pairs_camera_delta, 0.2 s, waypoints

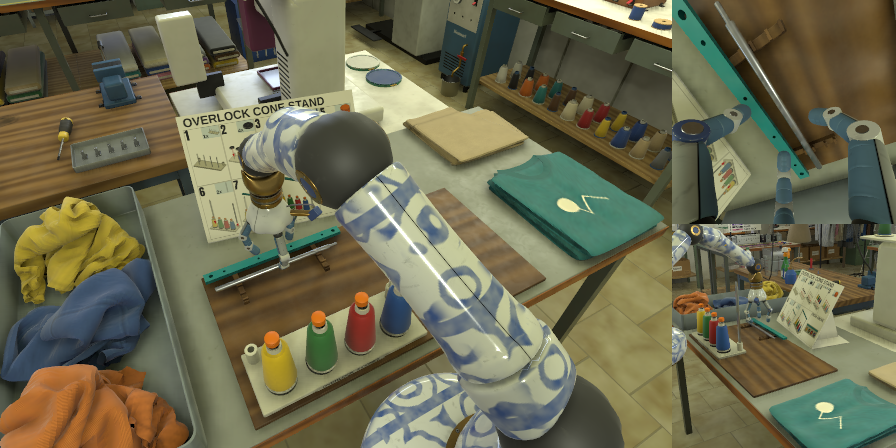R -131 55 878, -1 69 73, -53 61 -59, 71, tips 0 -50 147, 35 20 147, -35 20 147. Base. Camera 732, -1 -72 -70

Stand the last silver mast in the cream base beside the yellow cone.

grip=-21 thumb thumb_x=+0 thumb_y=+11 thumb_z=+0 index index_x=-11 index_y=-6 index_z=+0 middle middle_x=+11 middle_y=-6 middle_z=+0 | base forward=+0 left=+0 turn_left=+0.0
